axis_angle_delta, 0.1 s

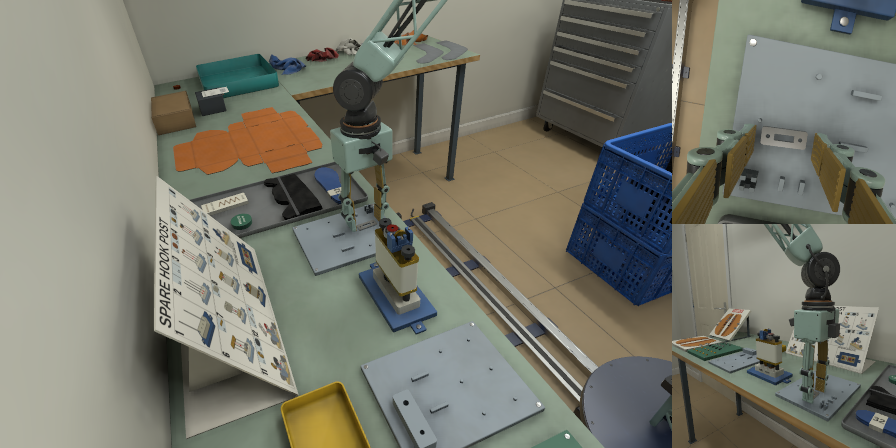R 684 -581 28, 0 0 -100, 100 6 0, 66. Base. Camera 998 182 647, -23 -76 -61, -93 35 -8

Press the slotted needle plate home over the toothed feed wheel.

position: 0.0 0.0 -0.3; rotation: -0.90 -0.44 0.02 0.4
base: 0.0 0.0 0.0
